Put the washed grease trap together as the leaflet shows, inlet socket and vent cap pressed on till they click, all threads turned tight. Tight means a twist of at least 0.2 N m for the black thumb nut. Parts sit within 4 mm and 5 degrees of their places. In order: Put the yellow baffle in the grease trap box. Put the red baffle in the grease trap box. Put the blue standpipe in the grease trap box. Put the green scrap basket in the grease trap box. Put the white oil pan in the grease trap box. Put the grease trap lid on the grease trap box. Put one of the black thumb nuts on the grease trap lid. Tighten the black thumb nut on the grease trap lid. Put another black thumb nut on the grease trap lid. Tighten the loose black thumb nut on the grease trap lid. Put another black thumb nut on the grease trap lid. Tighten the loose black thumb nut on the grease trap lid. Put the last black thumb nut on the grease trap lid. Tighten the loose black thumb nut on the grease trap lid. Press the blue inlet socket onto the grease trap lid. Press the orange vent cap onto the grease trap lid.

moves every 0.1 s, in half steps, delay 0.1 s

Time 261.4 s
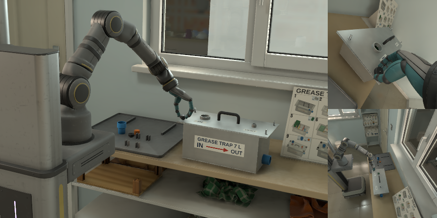C517 R524633678500600500595500470020t513522604i517555605m503554605e455542635

Rt501506499
Rt501505499i500497499
Rt500502499i500499499m500499499
Rt500500499i500500499m499500500
Rt500499500i500501500m499501500
R499500498500496500500t500499500i500502500m500502500
R499500498500464500500t500498500i499502500m500503500
R501500497500428500500t500497500i499503500m500503500
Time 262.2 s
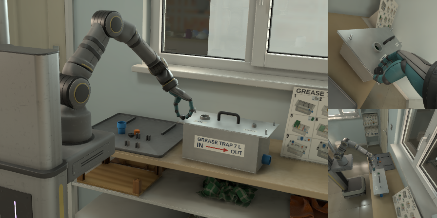C517 R524633678500600500596500472024t513520604i518558605m503556606e455542635

R502498499500400500500t500498500
R500498500500392500500i500501500m500503500
R498500501501396502500
R499502498501404502500i501500500
R502502499501410502500
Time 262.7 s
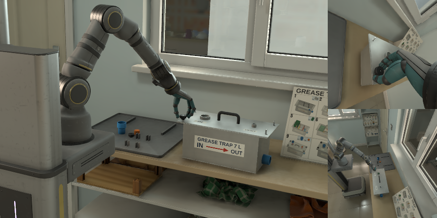C517 R523633678500600499590501544030t513518604i517560605m503561606e456537624

R502500499500412500500e591532387
R503496501503412501500
R502494504503404501500
R503492503503396503500
R506490499505390502500
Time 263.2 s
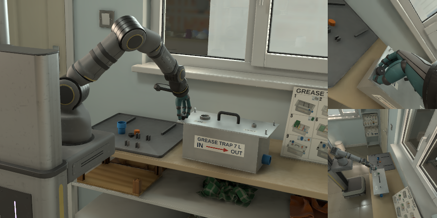C517 R523634678500600497540502592030t513518604i518560605m503561606e475545600

R506492498503392503500t500501500i500499500m501497499
R504498498503418503500t500505500i500496500m501495499
R500500500501458502500m500495500
R500500500501516502500t500502500i500499500m500499500
R498500501500566500500t501514497i499491498m500497499
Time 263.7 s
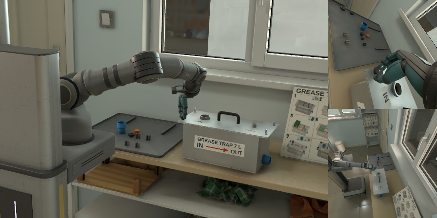C517 R524633678500600499481501598023t513521604i518558605m503556605e490569589

R498500501500598500500t503526490i499483494m500493497
R496502502500608500500t504529488i499481493m500491497
R498502501500606500500t504525490i499483494m500494498
R498500501499600498500t505522492i499484495m501494498
R500500500499594498500t506518494i499487496m501495499e391424632
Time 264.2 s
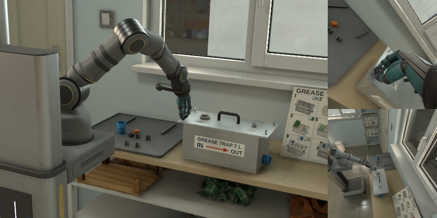C517 R524633678499600499551502586018t510524604i518556605m503555604e477547598

R501498502501590497500t506514496i500490497m501496499e403456618
R501498502502590499500t505510497i500492498m500497499
R501496502501596497500t504507499i500494499m500498500
R502498504499604498500t503506499m500499500
R502498504498610496500i499494499
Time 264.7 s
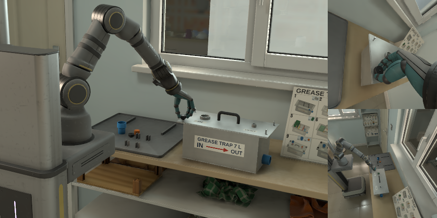C517 R524633678499600500595501532020t512523604i518557605m503555605e457537623

R502498504497610497500t502506499i499496499
R501498502497582497500t501503500i500499500m500499500
R501500502497542499500t500501500i500501500m500501500
R501500502500484500500t501500500i501502500
R501500502500434500500t501499500i500503500m500502500
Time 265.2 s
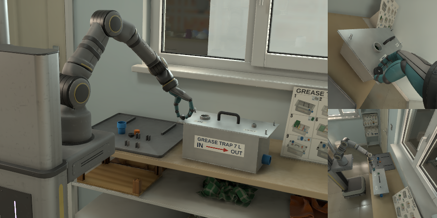C517 R524633678500600500596500472023t511521605i518557605m503556605e454541635

R500500500500402500500t501498500i500503500m500503500
R499500498498392501500t501498499i500503500m500503500
R499500498498396501500i500501500
R500502500500404500500m500502500
R502502499500410500500
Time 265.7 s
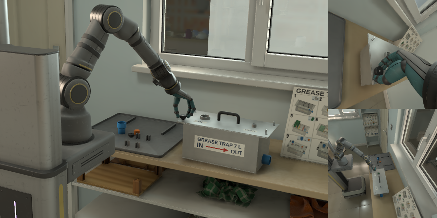C517 R524633678500600499591501542028t512519604i518560605m503559605e456537625

R502502499500412500500e591528387
R503498501501412502500
R501496502503408503500t501500501
R503492503503400503500
R504490500505392502500
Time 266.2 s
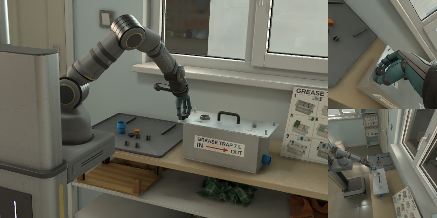C517 R523634678500600497543502590029t512518604i518560605m503560605e475544601

R504492500503388503500t500501500i500499500
R504498498503412503500t500503500i500497500m500498500
R500500500501448502500t501511497i499493498m500497499
R498500501501504502500t500503500i500497500m500498500
R498498501500556500500t500506499i500496499m500498500
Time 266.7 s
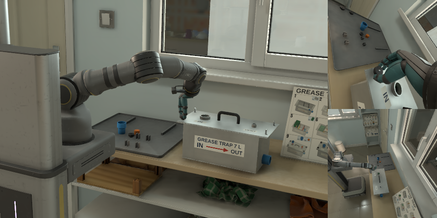C517 R524633678500600499481501598023t513522604i518557605m503558605e490569589

R498500501500594500500t501520494i499487496m500495498
R498502501500608500500t504533486i499479492m500490496
R498502501500606500500t504528488i499482493m500493497
R500500500501600497500t505528488i499481493m501493498
R503500501501594497500t506524491i498484495m501494499e389418632
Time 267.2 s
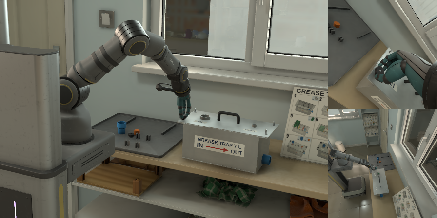C517 R523633678499600499548502588018t510524604i519555605m503555604e478548597

R503498501501590497500t506521493i498486496m501495499e398450622
R503498501500588500500t506517495i499488497m500496499
R503498501500592500500t505511497i499492498m500498499
R503498501499600498500t504507498i499494498m500499500
R503498501498608496500t503505499i499495499m500501500
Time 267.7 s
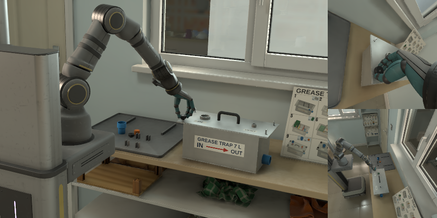C517 R524633678499600500593501536020t513524604i518556605m503555604e458537622

R503498501497612497500t502505499i500496499
R501498502497592497500t502508498i500493498m500499500
R501500502497556499500t502511497
Rt502512497i499493498
Rt503513497i499492498m500498499
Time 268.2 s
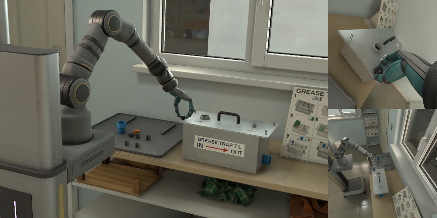C517 R524633678500600501596500471021t513522604i518556605m503556605e453541635

Rt503514496m500497499
hold
Rt503513497
hold
Rt501506499i500496499m500499500
Rt500500499i500499500m500501500
R502498499500480500500t500499500i500501500
R502498499500442500500t500499500i500502500m500502500
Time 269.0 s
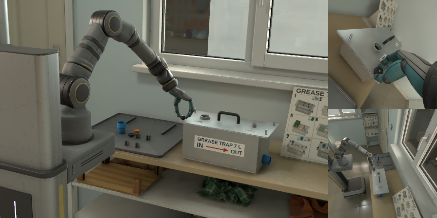C517 R524633678500600500596500471021t512522604i518556605m503555605e454542636

R500498500498410501500t500499500i500503500m500503500
R499500498498394501500t500499500
R499502498501394502500
R499502498501400502500t500499500
R502500499501408502500i500501500m500501500
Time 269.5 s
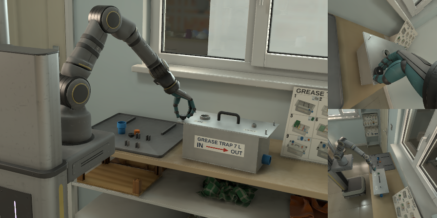C517 R524633678500600499595501531027t513520604i518559605m503559604e455537626

R502500499500412500500t500499500e588522390
R503498501503414501500m500501501
R501496502503410501500
R503492503503402503500e606604372
R505490502505394502500
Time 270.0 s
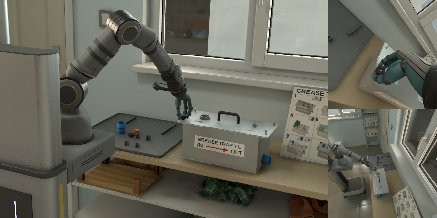C517 R523634678500600497553502584029t513519604i518560605m503560605e473543603

R504492500505388502500
R504496498503402503500t500504500i500495500m500496500
R502500499503436501500t501508499i500495499m501497499
R500500500501486502500t500501500i500499500m500498500
R498500501500542500500t500504499i500496499m500498499
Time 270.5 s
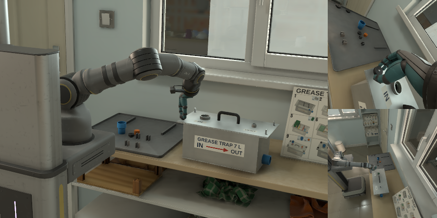C517 R524633678500600499482501598024t513521604i518558605m503557605e489567590

R498500501500584500500t501514496i499490497m500495498
R496502502500606500500t502524491i499483494m500492497
R496502502500608500500t504527489i499482494m501492497
R498500501500602500500t505526490
R500500500499596498500t507524491i499484495m501494498e392414625
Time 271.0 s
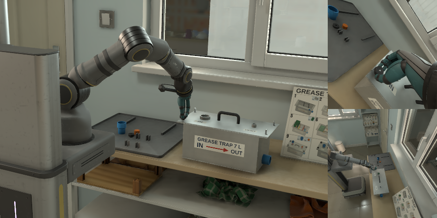C517 R524633678500600499537501593018t510524603i518556604m503554604e479549596

R500498500501592497500t507521493i499486496
R501496502501588497500t507517495i499488497m500496499e408468609
R501496502502590499500t506513497i499490498m500497500
R502496504499598498500t505510498i499492498m500498500
R502498504499606498500t504508498i499493498
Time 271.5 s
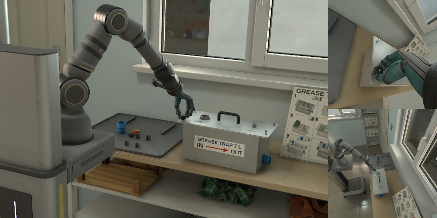C517 R524633678499600500588501547019t512524604i518556605m504555604e458537621

R502498504498610496500t503506499i500495499m500499500
R501498502498600496500t502504499i500497499m500500499
R499498503497566499500t501502500i500499500m500501500
R499498503497520499500t500501500i500501500
R501498502497464499500t501500500i500502500m500501500
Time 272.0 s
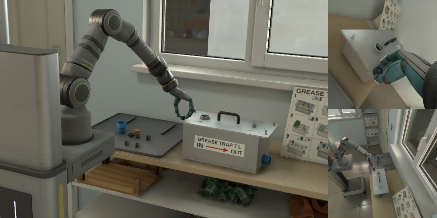C517 R524633678500600500597500475022t512521604i518556605m503555604e454541634

R501500502500420500500t501499500i500502500m500502500
R500500500500396500500t501498500i500503500m500503500
R499500498501392502500t500497499m500503500
R499500498500400500500
R502500499500408500500t500499500
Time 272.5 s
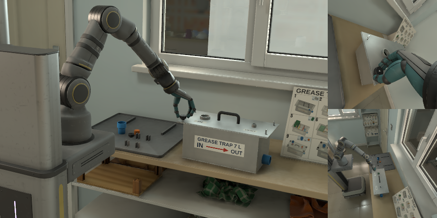C517 R524633678500600499596501527027t513519604i518560605m503559605e454537627

R502502499500414500500m500501500e580516403
R502502499501414502500
R501500502501414502500e601560376
R503494503503406501500
R503492503503396501500
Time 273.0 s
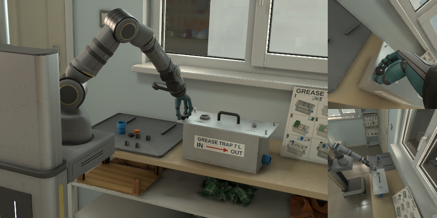C517 R523634678500600497558502581030t512518604i518561605m503560605e471542605

R504490500503390503500
R504494498503392503500t500502500i500497500m500499501
R502498499503422503500t500505500i500495500m500496501
R502500499503462501500t500501500i500499500m500501500
R500500500501522502500t501510498i500494499m500497499
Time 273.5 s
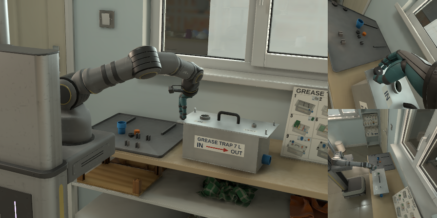C517 R524633678501600499485501599026t513520604i518558606m503559606e489567590

R498500501500570500500t502520494i499487496m500494497
R498500501500600500500t503529489i499481493m500490497
R496502502500608500500
R499502503500604500500t504525490i499483494
R500500500500598500500t505522492i499486495m501495498
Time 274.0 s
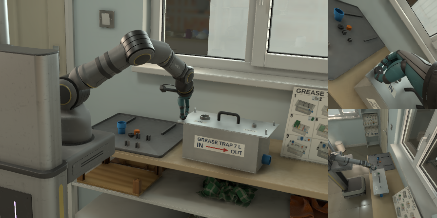C517 R524633678500600499530501595019t511524604i518555605m503555604e481552594

R503498501501592497500t505518494i499488496m501496499e392430629
R503498501501590497500t505515496i499490498m501497500e402460616
R503498501499588498500t504511497i499492498m500498500
R503498501499594498500t504509498i499493499
R503498501499604498500t504507499i499494499m500499500
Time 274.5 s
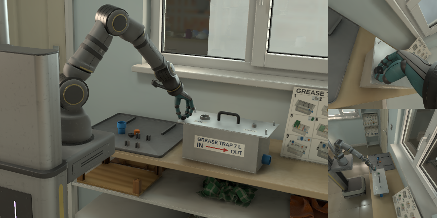C517 R524633678499600500586501552020t511524604i518557605m504556605e459537619

R503498501498610496500t503506499i499495499
R503498501497610497500t502506499m500501500
R501500502497582499500t502505499i500497499
R501500502497546499500t502504499i500498499
hold
